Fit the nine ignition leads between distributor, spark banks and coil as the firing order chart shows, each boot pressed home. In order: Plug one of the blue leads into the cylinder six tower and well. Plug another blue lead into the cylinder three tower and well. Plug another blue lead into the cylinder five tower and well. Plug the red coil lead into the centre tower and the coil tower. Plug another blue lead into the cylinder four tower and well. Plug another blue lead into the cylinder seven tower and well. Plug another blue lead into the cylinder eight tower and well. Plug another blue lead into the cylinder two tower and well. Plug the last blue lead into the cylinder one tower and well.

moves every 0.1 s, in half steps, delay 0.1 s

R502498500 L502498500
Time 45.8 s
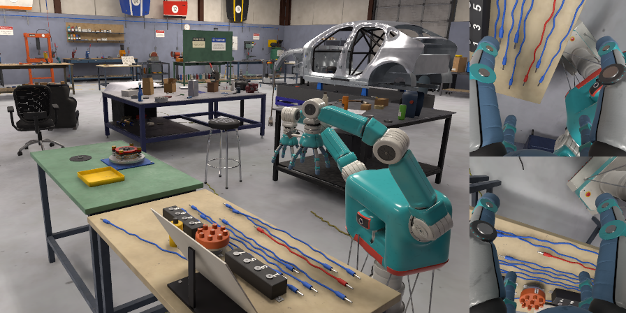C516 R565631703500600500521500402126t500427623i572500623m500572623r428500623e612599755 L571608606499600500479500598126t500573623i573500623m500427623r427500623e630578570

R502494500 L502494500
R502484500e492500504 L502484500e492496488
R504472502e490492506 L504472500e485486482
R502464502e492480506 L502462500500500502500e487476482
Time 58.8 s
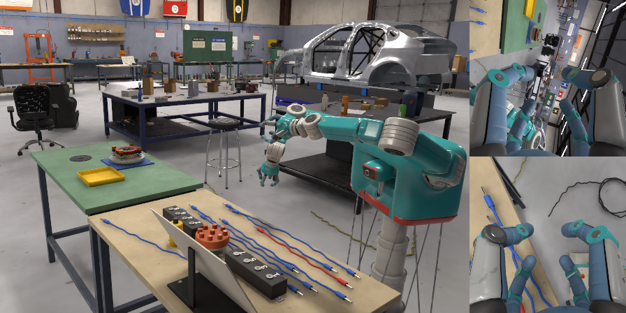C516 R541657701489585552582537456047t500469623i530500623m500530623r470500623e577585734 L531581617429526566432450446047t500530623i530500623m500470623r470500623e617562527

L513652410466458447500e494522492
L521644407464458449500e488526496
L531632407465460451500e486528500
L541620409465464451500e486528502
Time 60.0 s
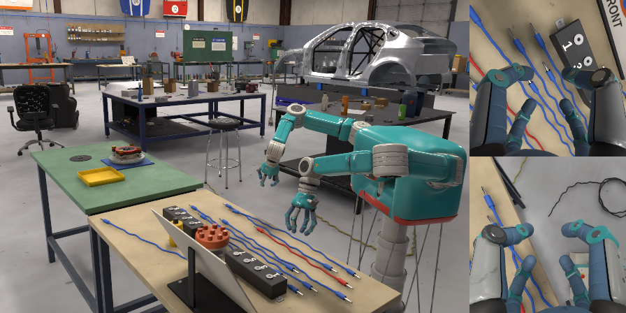C516 R541657701489585552582537456047t500469623i530500623m500530623r470500623e577584734 L560653560486593467443466425047t500530623i530500623m500470623r470500623e611580525

L545514463477488477500e494512504
L539508471481490481500e496510502
L533504477486492484500e496516500
L527502481488494488500
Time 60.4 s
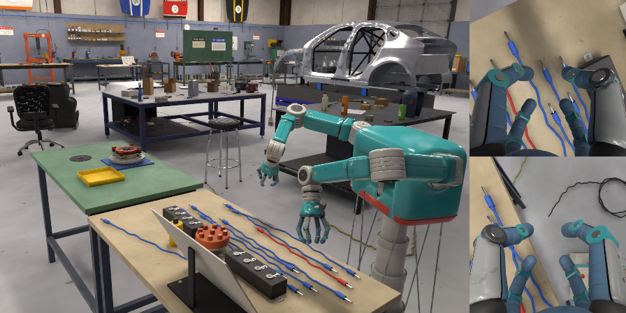C516 R541656701489585552582537456047t500469623i530500623m500530623r470500623e577584734 L570656553505588453444463426047t500530623i530500623m500470623r470500623e610582525

L520500487492496490500
L514498494494498494500
L506498498
hold
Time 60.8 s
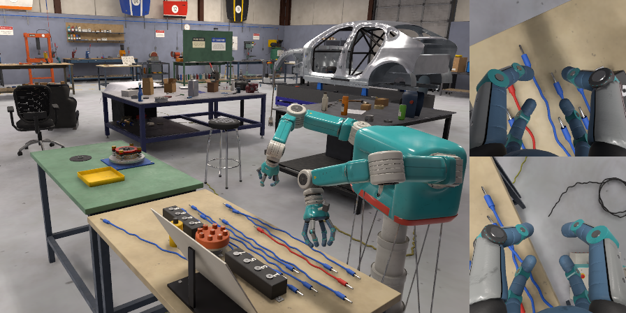C516 R541657701489585552582537456047t500469623i530500623m500530623r470500623e577584734 L574656550511585448443463426047t500530623i530500623m500470623r470500623e610583525

hold
hold
B500500499
B500500494
B500500485
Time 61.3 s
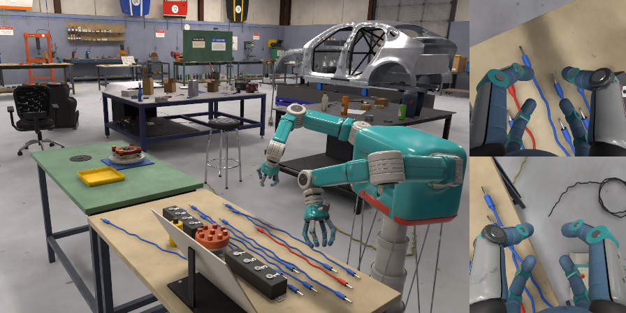C516 R541657701489585552582537456047t500469623i530500623m500530623r470500623e577584734 L573656550511585448443462427047t500530623i530500623m500470623r470500623e610583525

B499500473
R504496504 B499499464
L502496502 B499498456
B499496449
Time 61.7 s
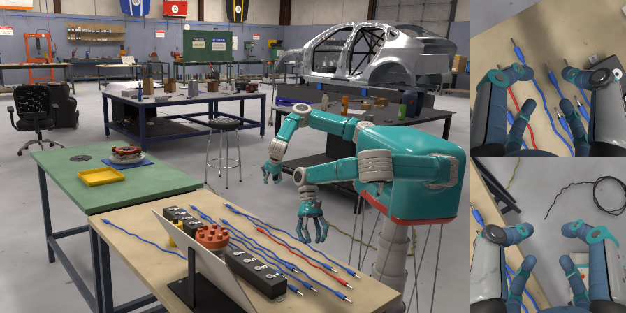C516 R548656710493585553578537450047t500469623i530500623m500530623r470500623e584584740 L567656558506585447438462432047t500530623i530500623m500470623r470500623e603583529

B498495441
R502498502 L500498502 B498493435
B498491429
B499488425
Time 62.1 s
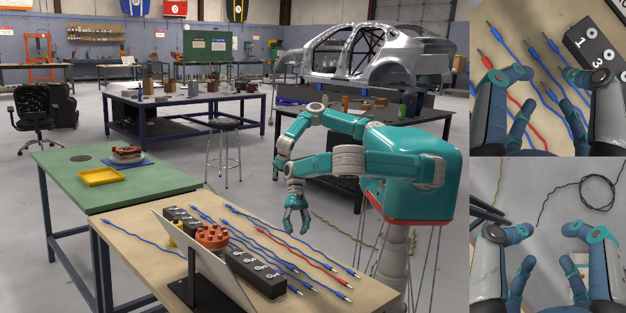C516 R566656731504585553566537435047t500469623i530500623m500530623r470500623e610584754 L555656578496585447425462445047t500530623i530500623m500470623r470500623e583583544

B499486419
L500498502 B499484419
R502498500 B499480421
L502498500 B499478423
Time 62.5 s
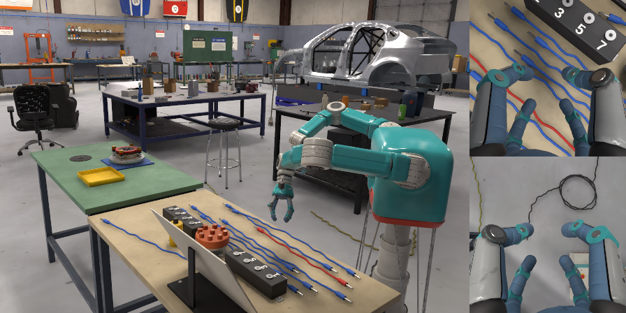C516 R593656752517585550548537421047t500469623i530500623m500530623r470500623e641584763 L544656606483585450414462466047t500530623i530500623m500470623r470500623e563583566

R500498502 B499474428
B499471432
B499469436
B499466441
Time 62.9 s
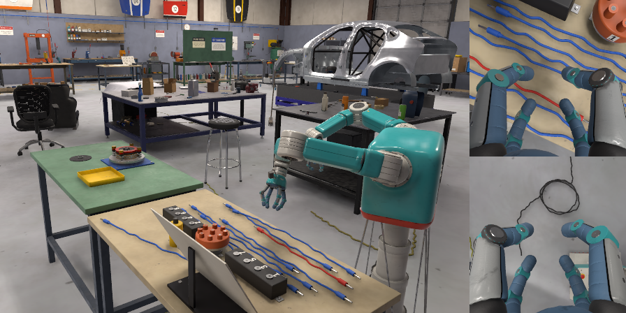C516 R617656764527585546531537413047t500469623i530500623m500530623r470500623e663584764 L540656630473585454409462484047t500530623i530500623m500470623r470500623e552583585

B498463448
B497461456
B497459463
B497457465
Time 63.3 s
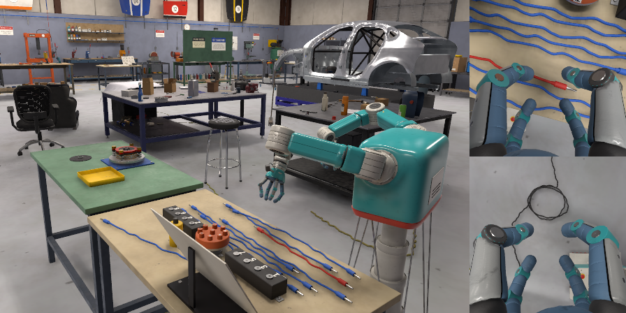C516 R640656770534585540515537408047t500469623i530500623m500530623r470500623e688584762 L540657653466585460407462500047t500530623i530500623m500470623r470500623e542583609

R502498500 B497455476
R498498500 L500498500 B497453491
L500498494 B497453496
R502494496 B500452500
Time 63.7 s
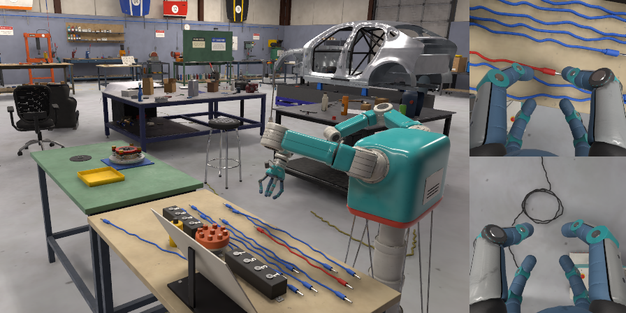C516 R646657771537585538510537408047t500469623i530500623m500530623r470500623e694584761 L540657660463585462407462506047t500530623i530500623m500470623r470500623e540583615

B508452504
L498498502 B519452515
R492502504 B528452519
B537453520
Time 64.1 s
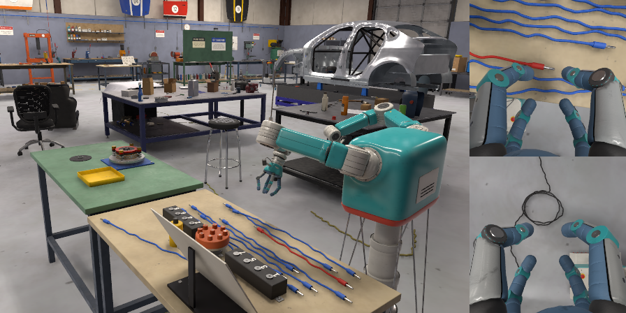C516 R646656777538585537507537407047t500469623i530500623m500530623r470500623e694584764 L536656669462585463408462508047t500530623i530500623m500470623r470500623e535583624

B546454521
B553455522
B557456522
B561457522
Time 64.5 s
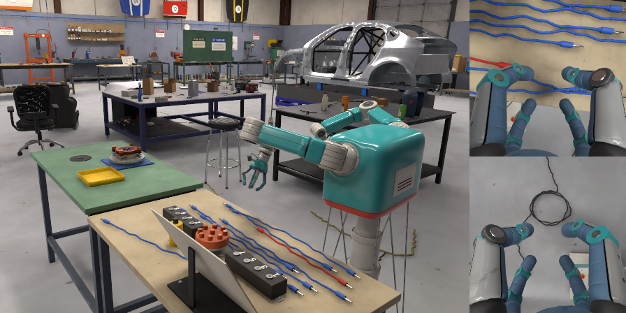C516 R630656793538585537506537407047t500469623i530500623m500530623r470500623e680584778 L520656686462585463408462509047t500530623i530500623m500470623r470500623e521583639

B564458522
B564460522
R500498498 B561461522
B558462523
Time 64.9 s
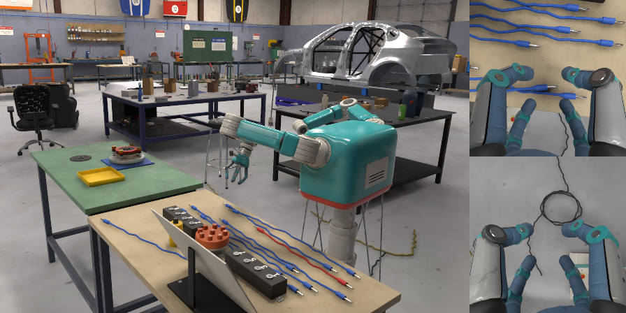C516 R608657817538585537506537407047t500469623i530500623m500530623r470500623e656584804 L498657709462585463408462509047t500530623i530500623m500470623r470500623e496583665

B553463523
B547463523
B539464523
B529464523
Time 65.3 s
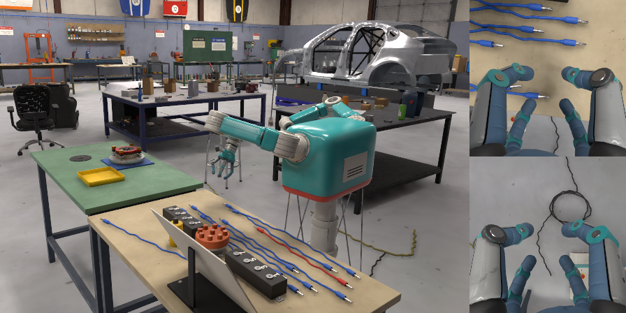C516 R593657832538585536506537407047t500469623i530500623m500530623r470500623e641584819 L482657725462585463408463509047t500530623i530500623m500470623r470500623e481583680

B519465524
B508465524
B499465526
L502496494 B496465527
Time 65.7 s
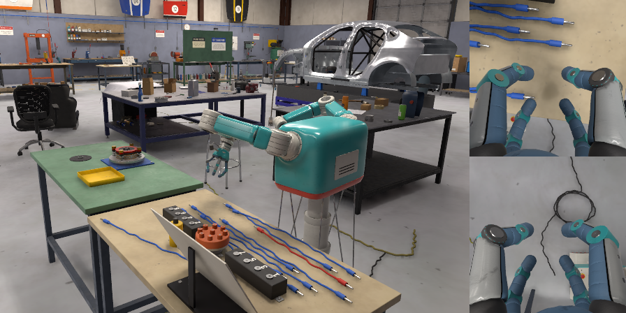C516 R584657836537585538510537408047t500469623i530500623m500530623r470500623e631584825 L478656724463585461408462505047t500530623i530500623m500470623r470500623e478583680

B494467514
B494468518
B494469524
B494470532
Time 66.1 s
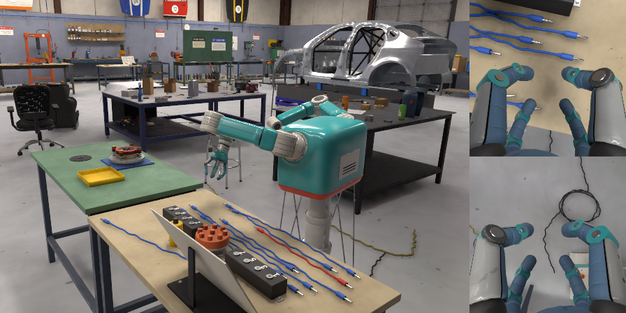C516 R575657835534585540516537409047t500469623i530500623m500530623r470500623e624584827 L477656716466585459407462499047t500530623i530500623m500470623r470500623e480583671

R500496496 B494471539
B493473544
L500498500 B493475552
R498496498 B493477555
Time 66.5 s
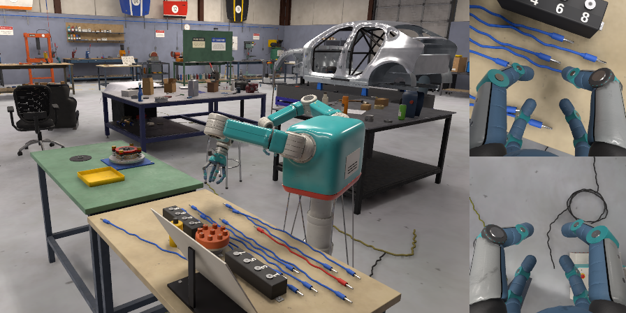C516 R559657830529585544528537411047t500469623i530500623m500530623r470500623e611584828 L477656700471585455408462487047t500530623i530500623m500470623r470500623e484583659

B494479560
R500498498 B494482565
L500498500 B494484573
R500498498 L500498496 B494487576
